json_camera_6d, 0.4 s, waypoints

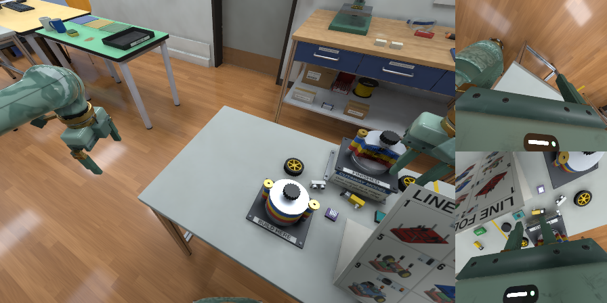R 367 47 391, 0 65 76, -75 -51 43, 34. L -341 4 544, 0 64 77, 7 -77 64, 110. Base. Head 0 50. Camera 568, 0 -64 -77
{"right": {"position": [0.367, 0.047, 0.391], "rotation": [-0.664, 0.570, -0.484, -0.748, -0.509, 0.427], "gripper": 0.034}, "left": {"position": [-0.341, 0.004, 0.544], "rotation": [-0.998, -0.048, 0.045, 0.065, -0.769, 0.636], "gripper": 0.110}, "base": [0.000, 0.000, 0.000], "head": [0.002, 0.872]}

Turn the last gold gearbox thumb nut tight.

{"right": {"position": [0.370, 0.049, 0.388], "rotation": [-0.664, 0.569, -0.485, -0.748, -0.504, 0.432], "gripper": 0.034}, "left": {"position": [-0.341, 0.003, 0.545], "rotation": [-0.998, -0.048, 0.044, 0.065, -0.768, 0.637], "gripper": 0.110}, "base": [0.000, 0.000, 0.000], "head": [-0.001, 0.875]}
